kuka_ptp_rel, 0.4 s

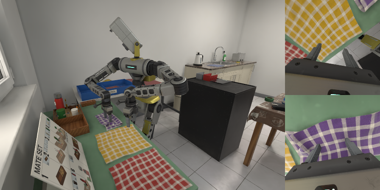R joints 51 35 -89 116 -128 85 95, 304 -96 13, 0 0 -100, -22 -98 0, 79. L joints 79 56 -100 126 74 -79 -5, 334 197 107, 0 0 -100, -97 -23 0, 70. Torso joints 424. Base. Camera 902 746 592, -73 -58 -35, -62 78 -1

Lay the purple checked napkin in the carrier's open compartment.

R: PTP_REL {A1 -0.01, A2 0.02, A3 0.00, A4 -0.09, A5 0.00, A6 -0.08, A7 -0.11}
L: PTP_REL {A1 0.01, A2 0.15, A3 0.02, A4 -0.09, A5 0.05, A6 0.06, A7 -0.55}
